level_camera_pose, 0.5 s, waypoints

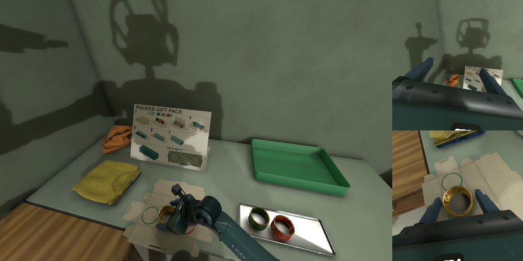R -107 560 271, -67 68 28, 40 1 92, 80. L -460 -32 222, 6 12 99, 97 21 -9, 110. Base. Head -5 34. Camera 598, 0 57 82, 100 0 0
R473640318433568528540501592080 L385492306506512599597521491110 B500500500 E500500

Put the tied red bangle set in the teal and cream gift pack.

R478632316433568529541501591080
